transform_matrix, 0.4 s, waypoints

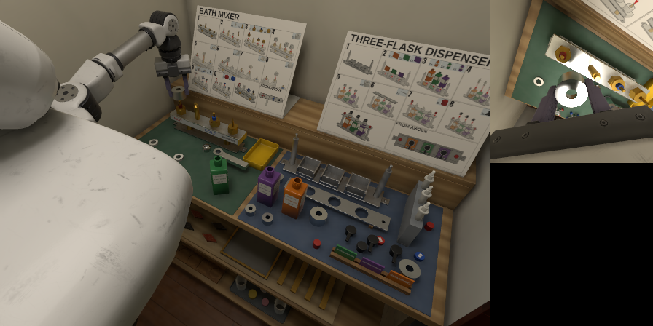R 800 256 183, 0 -1 -100, 57 -82 1, 46. Camera 97 -315 676, 66 30 -69, 40 -91 -1
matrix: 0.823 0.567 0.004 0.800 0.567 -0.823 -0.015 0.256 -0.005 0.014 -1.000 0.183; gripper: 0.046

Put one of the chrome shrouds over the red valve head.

matrix: 0.798 0.602 0.010 0.830 0.602 -0.799 -0.003 0.287 0.007 0.008 -1.000 0.132; gripper: 0.037
